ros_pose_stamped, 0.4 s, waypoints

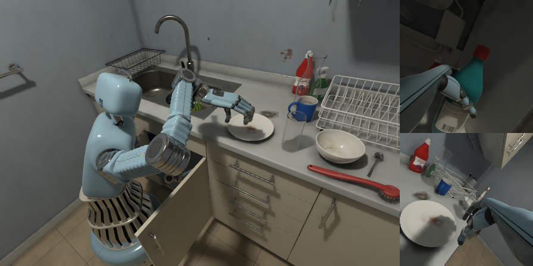R 658 -122 976, 12 -4 -99, 93 -35 13, 53, tips 16 55 128, 25 124 128, 6 124 127, -11 125 122, -28 127 106. L 540 132 322, 60 -67 -43, -77 -63 -10, 68, tips 16 -43 128, 24 -126 128, 6 -128 128, -12 -129 123, -27 -129 107. Camera 448 -744 1450, 8 77 -63, 98 -17 -8
right_pose: {position: {x: 0.6577, y: -0.1216, z: 0.9758}, orientation: {x: 0.822, y: 0.565, z: 0.039, w: 0.054}}
right_gripper: {position: 0.0529}
right_thumb: {thumb_x: 0.0163, thumb_y: 0.0546, thumb_z: 0.1277}
right_index: {index_x: 0.0250, index_y: 0.1241, index_z: 0.1276}
right_middle: {middle_x: 0.0063, middle_y: 0.1238, middle_z: 0.1274}
right_ring: {ring_x: -0.0110, ring_y: 0.1251, ring_z: 0.1221}
right_little: {little_x: -0.0279, little_y: 0.1268, little_z: 0.1064}
left_pose: {position: {x: 0.5399, y: 0.1320, z: 0.3223}, orientation: {x: 0.752, y: -0.387, z: 0.498, w: 0.192}}
left_gripper: {position: 0.0676}
left_thumb: {thumb_x: 0.0155, thumb_y: -0.0426, thumb_z: 0.1278}
left_index: {index_x: 0.0244, index_y: -0.1258, index_z: 0.1284}
left_middle: {middle_x: 0.0061, middle_y: -0.1276, middle_z: 0.1282}
left_ring: {ring_x: -0.0118, ring_y: -0.1293, ring_z: 0.1235}
left_little: {little_x: -0.0275, little_y: -0.1294, little_z: 0.1072}

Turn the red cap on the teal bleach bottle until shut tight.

right_pose: {position: {x: 0.6571, y: -0.1215, z: 0.9759}, orientation: {x: 0.822, y: 0.565, z: 0.040, w: 0.057}}
right_thumb: {thumb_x: 0.0163, thumb_y: 0.0537, thumb_z: 0.1274}
right_index: {index_x: 0.0253, index_y: 0.1243, index_z: 0.1277}
right_middle: {middle_x: 0.0063, middle_y: 0.1243, middle_z: 0.1279}
right_ring: {ring_x: -0.0110, ring_y: 0.1251, ring_z: 0.1220}
right_little: {little_x: -0.0278, little_y: 0.1270, little_z: 0.1064}
left_pose: {position: {x: 0.5359, y: 0.1389, z: 0.2822}, orientation: {x: 0.765, y: -0.368, z: 0.499, w: 0.176}}
left_gripper: {position: 0.0515}
left_thumb: {thumb_x: 0.0163, thumb_y: -0.0563, thumb_z: 0.1284}
left_index: {index_x: 0.0237, index_y: -0.1129, index_z: 0.1267}
left_middle: {middle_x: 0.0061, middle_y: -0.1203, middle_z: 0.1267}
left_ring: {ring_x: -0.0115, ring_y: -0.1256, ring_z: 0.1239}
left_little: {little_x: -0.0260, little_y: -0.1281, little_z: 0.1073}
